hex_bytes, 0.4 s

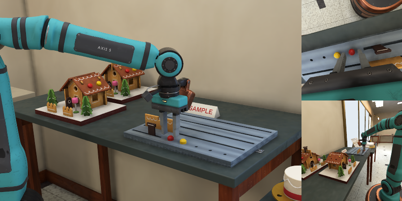R 43 433 1182, -1 100 0, -75 0 66, 36. Camera 474, -1 27 96, 100 4 0

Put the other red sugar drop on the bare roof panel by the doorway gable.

7F27FF88A800800800AB2
